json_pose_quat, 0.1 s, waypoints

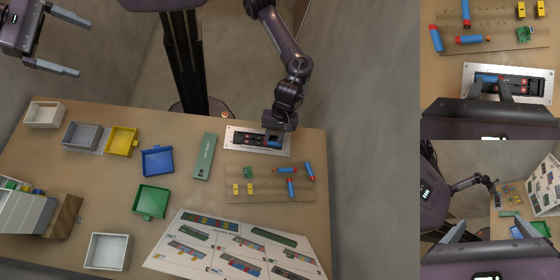R 299 -173 449, 1 81 -59, 97 -14 -19, 110. L 372 323 42, 32 -7 -94, -20 -98 1, 34. Base. Camera 692 113 806, -40 -3 -92, 4 100 -5
{"right": {"position": [0.299, -0.173, 0.449], "rotation": [0.356, -0.701, -0.550, -0.283], "gripper": 0.110}, "left": {"position": [0.372, 0.323, 0.042], "rotation": [0.020, 0.981, -0.097, 0.167], "gripper": 0.034}, "base": [0.000, 0.000, 0.000]}

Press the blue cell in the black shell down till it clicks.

{"right": {"rotation": [0.355, -0.701, -0.550, -0.283]}, "left": {"position": [0.372, 0.322, 0.032], "rotation": [0.021, 0.981, -0.099, 0.166]}, "base": [0.000, -0.001, 0.000]}
